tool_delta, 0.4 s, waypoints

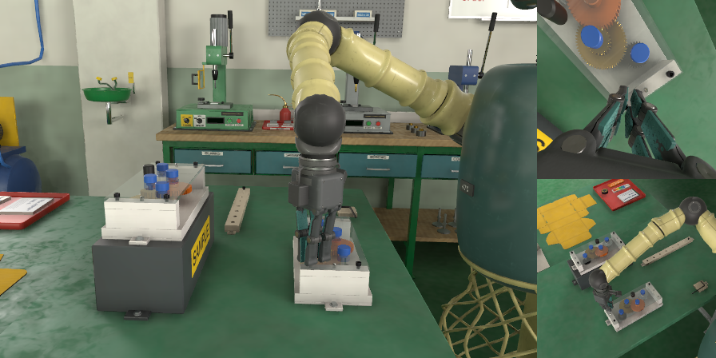R 85 328 774, 0 100 0, 54 -1 -84, 8. Base. Camera 1271, 0 25 97, 100 -2 0

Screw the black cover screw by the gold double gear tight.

R497505498501500602492 B500500500
